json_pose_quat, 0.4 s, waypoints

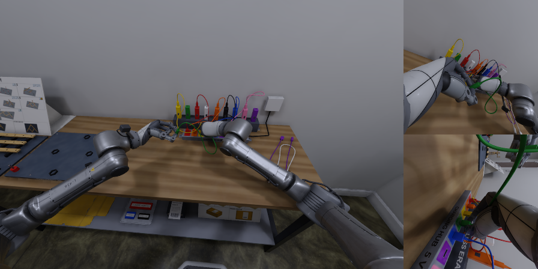R 714 15 60, 80 5 -60, -5 100 3, 3, tips 16 38 134, 17 64 136, 7 49 68, -11 46 60. L 563 138 161, 8 -94 -34, -100 -9 0, 0, tips 18 -40 122, 19 -62 123, 7 -48 68, -11 -46 60. Base. Head 4 42. Camera 136 7 556, 74 5 -67, 7 -100 0
{"right": {"position": [0.714, 0.015, 0.060], "rotation": [0.445, -0.015, 0.895, 0.022], "gripper": 0.003, "thumb": [0.016, 0.038, 0.134], "index": [0.017, 0.064, 0.136], "middle": [0.007, 0.049, 0.068], "ring": [-0.011, 0.046, 0.060]}, "left": {"position": [0.563, 0.138, 0.161], "rotation": [0.385, 0.604, -0.555, 0.424], "gripper": 0.000, "thumb": [0.018, -0.040, 0.122], "index": [0.019, -0.062, 0.123], "middle": [0.007, -0.048, 0.068], "ring": [-0.011, -0.046, 0.060]}, "base": [0.000, 0.000, 0.000], "head": [0.074, 0.737]}

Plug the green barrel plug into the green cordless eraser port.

{"right": {"position": [0.714, 0.013, 0.046], "rotation": [0.442, -0.015, 0.897, 0.020], "gripper": 0.000, "thumb": [0.021, 0.072, 0.117], "index": [0.025, 0.026, 0.116], "middle": [0.007, 0.048, 0.068]}, "left": {"position": [0.564, 0.138, 0.160], "thumb": [0.019, -0.050, 0.118], "index": [0.020, -0.053, 0.119], "ring": [-0.011, -0.046, 0.061]}, "head": [0.073, 0.737]}
